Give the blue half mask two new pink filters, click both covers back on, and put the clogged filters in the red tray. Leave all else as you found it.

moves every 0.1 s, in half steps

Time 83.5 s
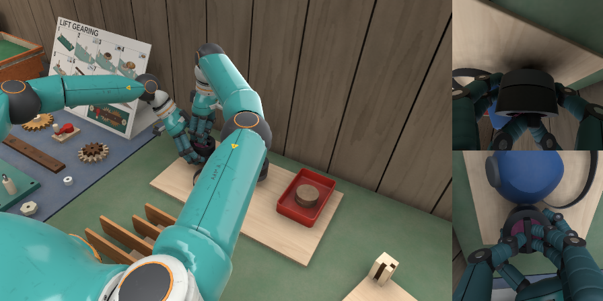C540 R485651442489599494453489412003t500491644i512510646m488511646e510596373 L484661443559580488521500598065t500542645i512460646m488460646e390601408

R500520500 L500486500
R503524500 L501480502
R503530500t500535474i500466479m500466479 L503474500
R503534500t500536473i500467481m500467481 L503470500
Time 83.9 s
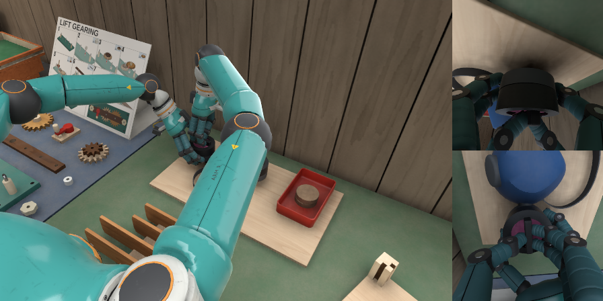C540 R484652442488599494453489412003t500491643i512511646m488511646e510597373 L484661443558581487521500598065t500542645i512460647m488460646e390601408

R503534498
hold
R504532499
hold
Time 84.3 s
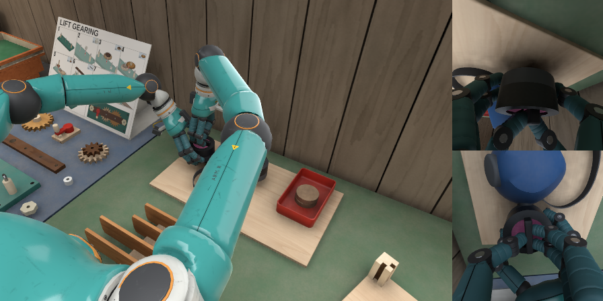C540 R484652442488599494454489412002t500492643i512511646m488511646e510597373 L484661443558581488521500598065t500542645i512460647m488460646e390601408

hold
R504522499 L503478500
R504512499 L503486500
R503504498 L501496502
R502496499 L501504502
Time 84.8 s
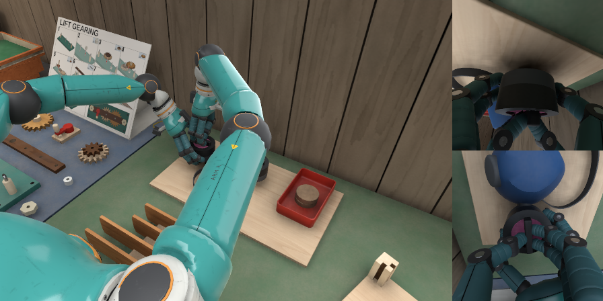C540 R485651442489599494453489412003t500491643i512511646m488511646e510597373 L484661443559580488521500598065t500542645i512460647m488460646e390601408

hold
hold
R500498500
hold
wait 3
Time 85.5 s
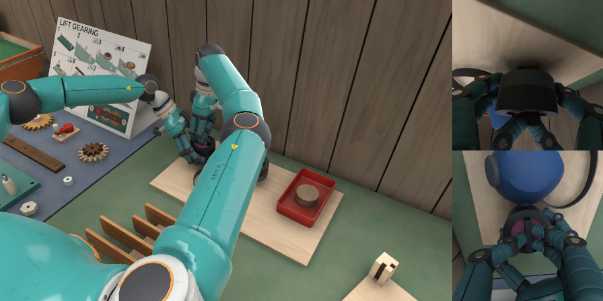C540 R485651442489599493453489412003t500491644i512511646m488511646e510597373 L485661443559580488521500598065t500542645i512460647m488460646e390601408

Rt500529481i500474487m500474487 Lt500462489i500531493m500531493
Rt500511495i500491497m500491497 Lt500486498i500511499m500511499
Rt500499500i500501500m500501500 Lt500501500i500499500m500499500
R500498500t500498500i500502500m500502500 Lt500502500i500498500m500498500
Rt500498499i500503499m500503499 L499504498t500503500i500497500m500497500
